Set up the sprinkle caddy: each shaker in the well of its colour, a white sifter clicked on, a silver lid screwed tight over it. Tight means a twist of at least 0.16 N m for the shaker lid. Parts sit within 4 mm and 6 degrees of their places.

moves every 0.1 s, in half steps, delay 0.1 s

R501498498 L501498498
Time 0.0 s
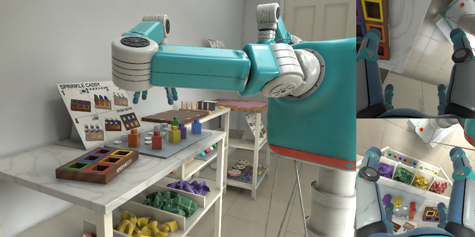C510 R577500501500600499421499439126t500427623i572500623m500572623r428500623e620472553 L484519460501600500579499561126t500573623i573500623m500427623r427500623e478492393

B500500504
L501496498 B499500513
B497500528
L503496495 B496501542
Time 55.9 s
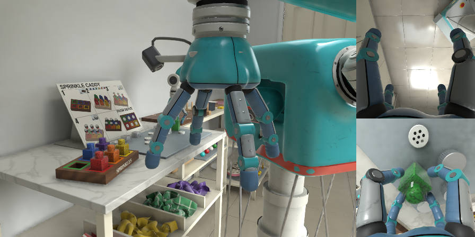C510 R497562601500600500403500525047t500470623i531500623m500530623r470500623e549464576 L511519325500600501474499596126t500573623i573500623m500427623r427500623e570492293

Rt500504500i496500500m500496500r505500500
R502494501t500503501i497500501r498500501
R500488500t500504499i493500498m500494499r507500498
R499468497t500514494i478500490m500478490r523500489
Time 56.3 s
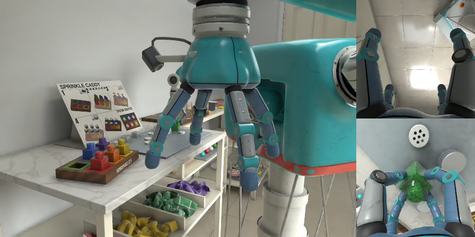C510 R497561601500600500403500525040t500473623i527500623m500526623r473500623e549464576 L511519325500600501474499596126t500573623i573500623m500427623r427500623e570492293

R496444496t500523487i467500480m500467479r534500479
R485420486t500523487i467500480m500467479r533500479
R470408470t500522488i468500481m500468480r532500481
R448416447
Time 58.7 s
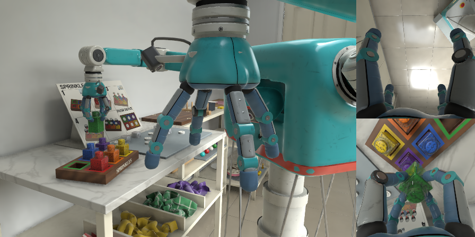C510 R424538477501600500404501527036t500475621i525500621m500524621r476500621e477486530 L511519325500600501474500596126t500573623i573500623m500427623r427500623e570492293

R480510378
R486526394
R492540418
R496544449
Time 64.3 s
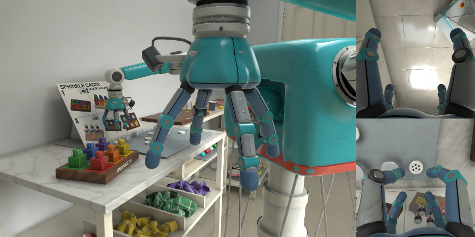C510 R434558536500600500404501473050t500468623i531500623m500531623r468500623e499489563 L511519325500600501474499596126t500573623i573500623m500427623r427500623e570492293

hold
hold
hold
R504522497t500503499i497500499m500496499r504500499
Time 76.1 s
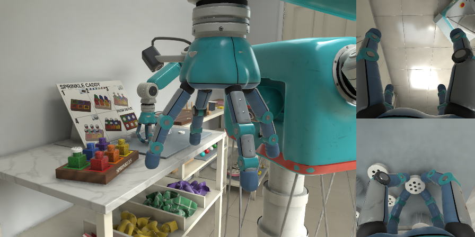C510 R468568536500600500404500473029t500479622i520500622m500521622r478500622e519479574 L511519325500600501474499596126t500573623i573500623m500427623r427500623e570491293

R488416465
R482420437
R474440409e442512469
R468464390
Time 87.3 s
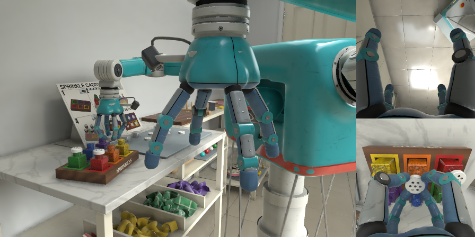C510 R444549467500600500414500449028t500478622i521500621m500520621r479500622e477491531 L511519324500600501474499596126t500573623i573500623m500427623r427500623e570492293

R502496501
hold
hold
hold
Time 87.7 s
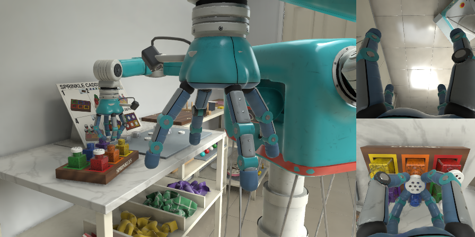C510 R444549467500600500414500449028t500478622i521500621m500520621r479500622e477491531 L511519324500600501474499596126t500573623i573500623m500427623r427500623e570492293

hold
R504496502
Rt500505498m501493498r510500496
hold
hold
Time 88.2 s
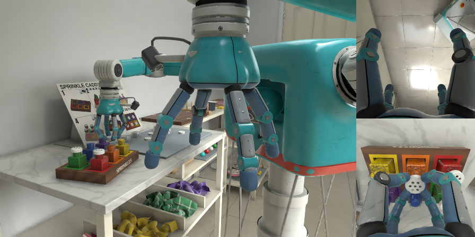C510 R444549467500600500414500449028t500479622i521500621m500520622r479500622e477491531 L511519325500600501474499596126t500573623i573500623m500427623r427500623e570492293

R497508501
R497518501
R500520500
R501516498
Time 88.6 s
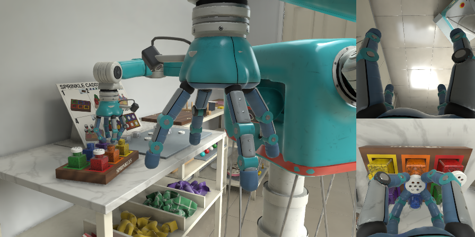C510 R444553468500600500414500449028t500479622i521500621m500520622r479500622e477493531 L511519325500600501474499596126t500573623i573500623m500427623r427500623e570492293

R501514498
R502512501
R501510503
R502512501e499500497
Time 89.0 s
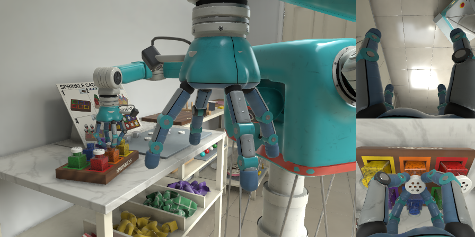C510 R444555467500600500414500449028t500479622i521500621m500520622r480500622e477495531 L511519325500600501474499596126t500573623i573500623m500427623r427500623e570492293

R502512501
hold
hold
R502500501t500502500i496500499m500497499r505500499
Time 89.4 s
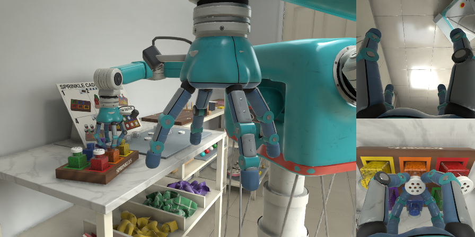C510 R444556467500600500414500449028t500479622i520500621m500520622r480500621e477494531 L511519325500600501474499596126t500573623i573500623m500427623r427500623e570492293

R502494501t500500501i499500500m500499500r501500500
R502492501t500499500i501500500m500501500r499500500
R501486503t500497500i503500500m500503500r497500500
R502468505500504500500t500497500i503500500m500503500r497500500
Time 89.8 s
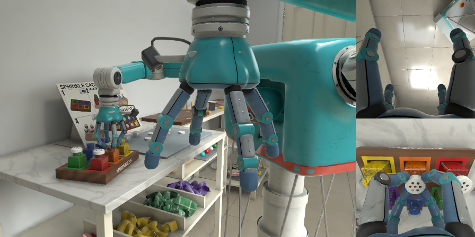C510 R444554468500600500414500449032t500476622i523500622m500522622r477500622e477493531 L511519325500600501474499596126t500573623i573500623m500427623r427500623e570492293

R504452513500508500500t500497500
R512460548502512501500i503500500m500504500r497500500
R520476586500516500500t500498500i503500501m500504501r496500501
R526488609500518500500t500498500i503500501m500504501
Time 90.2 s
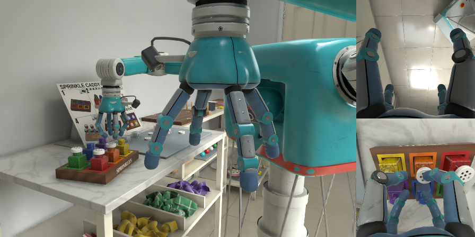C510 R446547477500600500410500457038t500474622i525500622m500525622r475500622e481489540 L511519324500600501474499596126t500573623i573500623m500427623r427500623e570492293

R527494616500518500500t500498501i503500501m500503501r497500501
R528496619500516500500
R528496619500516500500
R528496619501516498500t500499500m500501500e578466572
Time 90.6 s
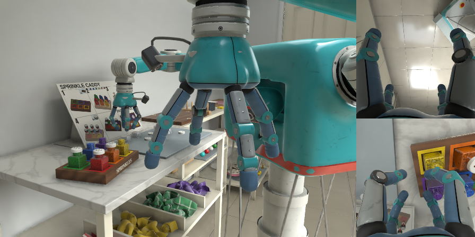C510 R453547506499600500405499470043t500472623i528500623m500528623r472500623e496485560 L511519325500600501474499596126t500573623i573500623m500427623r427500623e570492293

R528496619501518498500
R528498619500518500500
R528500619500516500500
R526502618499516497500
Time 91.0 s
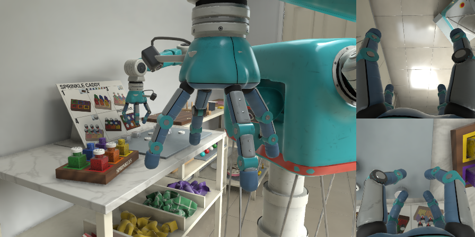C510 R459547529499600500402499481044t500471623i528500623m500528623r472500623e515477572 L511519325500600501474499596126t500573623i573500623m500427623r427500623e570492293

R524508613501518498500
R523526598500518500500
R519540579500516500500
R512542548500514500500
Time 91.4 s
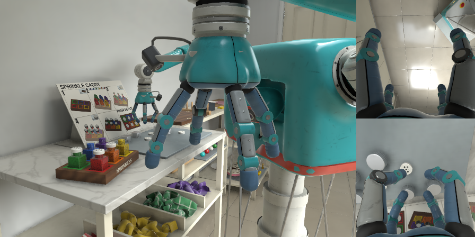C510 R465553550500600500400500494044t500471623i528500623m500528623r472500623e527473575 L511519325500600501474499596126t500573623i573500623m500427623r427500623e570492293

R505538521500510500500
R504522506
hold
hold
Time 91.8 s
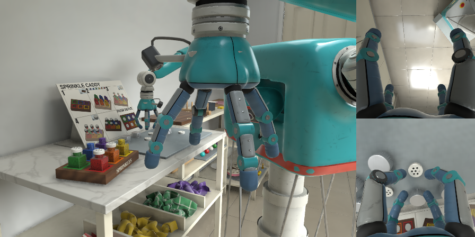C510 R465558553500600500400500498044t500471623i528500623m500528623r472500623e526474575 L511519325500600501474499596126t500573623i573500623m500427623r427500623e570492293

hold
R501524498
R501550498
R503554499500502500500
R503544499
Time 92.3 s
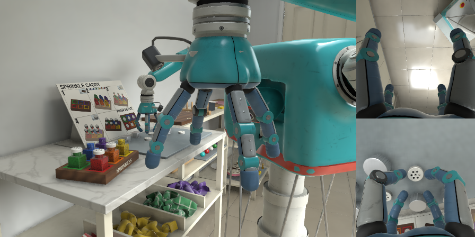C510 R465567553500600500400500499044t500471623i528500623m500528623r472500623e523477575 L511519325500600501474499596126t500573623i573500623m500427623r427500623e570492293

R503530499
R502518501
R500506500
hold
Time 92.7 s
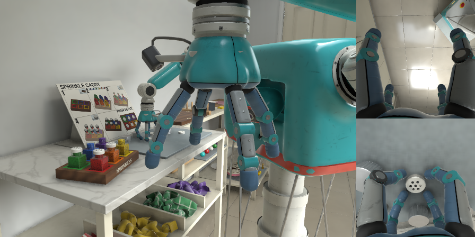C510 R465572553500600501400500499044t500471623i528500623m500528623r472500623e521479575 L511519324500600501474499596126t500573623i573500623m500427623r427500623e570492293

Rr499500500
hold
Rt500504500i497500501m500497501r503500501
Rt500511500i490500501m500490501r510500501
R500504500t500504499i495500499m500495499r505500499
Rt500507497i488500496m500488496r512500496
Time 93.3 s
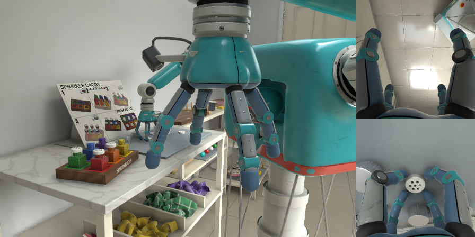C510 R465571553499600501400499499034t500478623i523500624m500525624r476500624e521479575 L511519324500600501474499596126t500573623i573500623m500427623r427500623e570492293

Rt500508496i487500494m500484494r515500494
Rr513500496 L502496501
Rt500507498m500489496
R504500500r511500496
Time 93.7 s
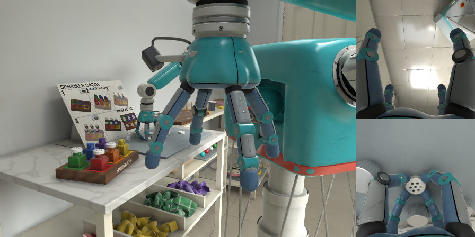C510 R465572553499600501400499499028t500480622i520500622m500521622r479500622e521479575 L511519324500600501474499596126t500573623i573500623m500427623r427500623e570492293

Rm500489496
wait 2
R504494500
R505482498
R501460498
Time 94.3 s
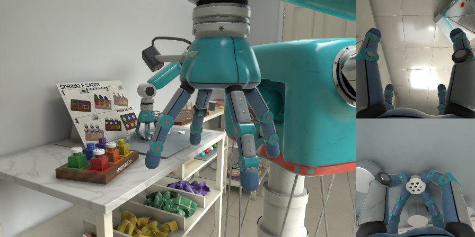C510 R465571553500600501400500499028t500480622i520500622m500521622r479500622e522478575 L511519325500600501474499596126t500573623i573500623m500427623r427500623e570492293

R497440492
R489422477
R479416456
R466428429
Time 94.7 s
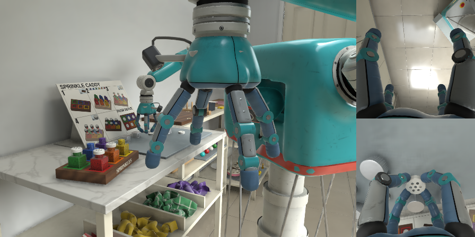C510 R463556547500600500400500499028t500480622i520500622m500521622r479500622e524475575 L511519325500600501474499596126t500573623i573500623m500427623r427500623e570492293

R457452407
R450472395e421528465
R448488389502500501500e410528451
R449494387
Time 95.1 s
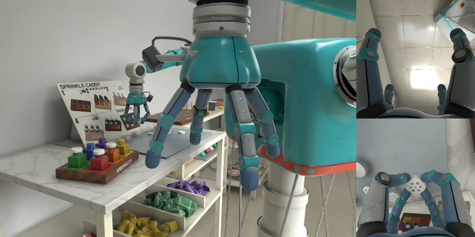C510 R452549525500600500400500499028t500480622i520500622m500521622r479500622e508480568 L511519325500600501474499596126t500573623i573500623m500427623r427500623e570491293

R451496388
R449496387
R449496387499500502500
R449496387
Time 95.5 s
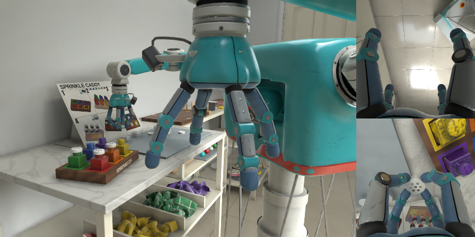C510 R440549501500600500400500499028t500480622i520500622m500521622r479500622e489487552 L511519325500600501474499596126t500573623i573500623m500427623r427500623e570492293

R450496390i490499497r511499496
R456498400
R461498412
R470496434
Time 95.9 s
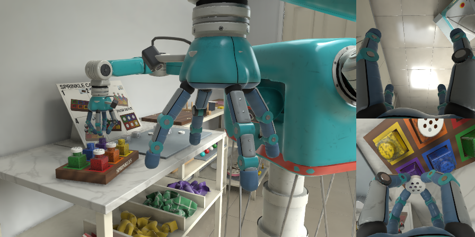C510 R429550479501600500400501499028t500480622i520500623m500521622r479500623e477492532 L511519324500600501474499596126t500573623i573500623m500427623r427500623e570492293

R479494452
R490496475
hold
Rt500507497i490499496r512499495
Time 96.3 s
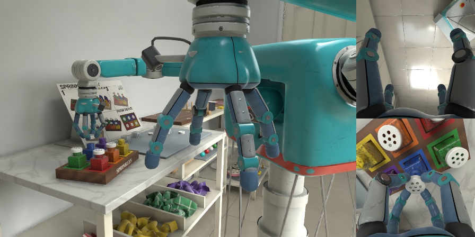C510 R426549472500600500400500499028t500480622i520500623m500521622r479500623e475492525 L511519324500600501474499596126t500573623i573500623m500427623r427500623e570492293

hold
R502498501
R502506501i490499496r511499495
R502514501i490499496r511499495e500502500
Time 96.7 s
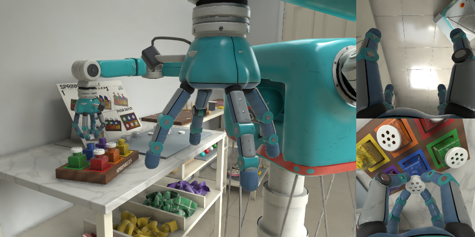C510 R426550473500600500400500499028t500480622i520500623m500521622r479500623e475493525 L511519324500600501474499596126t500573623i573500623m500427623r427500623e570492293

R502518501i490499496r511499495
R502516501i490499496r511499496
R502516501i490499496r511499496
R502512501i490499496r511499496
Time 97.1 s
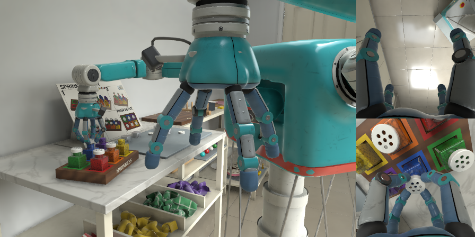C510 R426554473500600500400500499028t500480622i520500623m500521622r479500622e475494525 L511519324500600501474499596126t500573623i573500623m500427623r427500623e570492293

R502510501i490499495r511499495
R502514501i490498496r511498495
Ri490498496r511498495
Ri490498497r511498496
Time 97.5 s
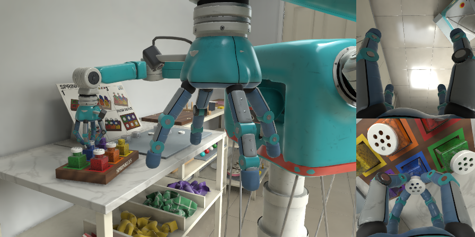C510 R426556473500600500400500499027t500480622i520500622m500520622r479500622e475495525 L511519324500600501474499596126t500573623i573500623m500427623r427500623e570492293

Ri490498496r511498496
Ri490498496r511498496
R502508501t500505498i493499497m500492497r508499497
R502502501t500502499i497500499m500497499r503500499
R502494501t500499500i501500500m500501500r499500500
R502490501t500498500i502500500m500502500r498500500
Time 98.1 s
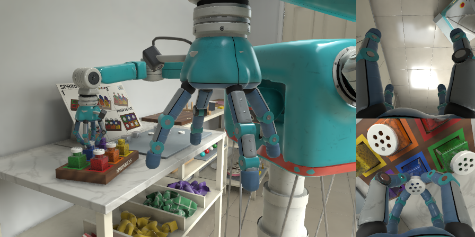C510 R426555473500600500400500499029t500479622i521500622m500521622r478500622e475495525 L511519324500600501474499596126t500573623i573500623m500427623r427500623e570492293

R501486503t500497500i503500500m500503500r497500500
R503468504t500496500i504500500m500504500r496500500
R505452512r497500500
R518460545t500497500i504500500m500503500r497500500
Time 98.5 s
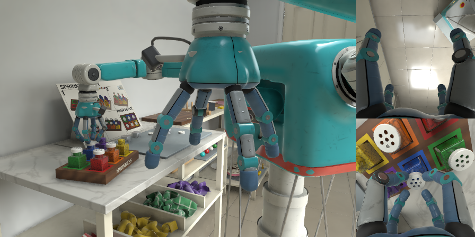C510 R426550474500600500400500499037t500475622i525500622m500525622r475500622e475492526 L511519324500600501474499596126t500573623i573500623m500427623r427500623e570492293

R531478580t500498501m500503501r498500501
R538488604t500498501i503500501r498500501e541480597
R541492610t500498501r498500501e552476597
R543496611m500501500
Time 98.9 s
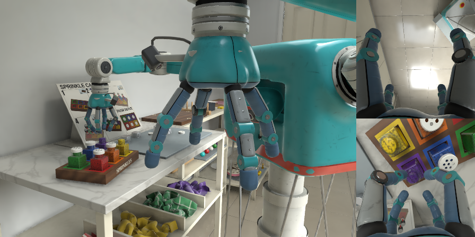C510 R434547494500600500400500499042t500472623i528500623m500528623r472500623e484488545 L511519325500600501474499596126t500573623i573500623m500427623r427500623e570492293

R543498611m500501500
R542496613
R543496611
R542496613
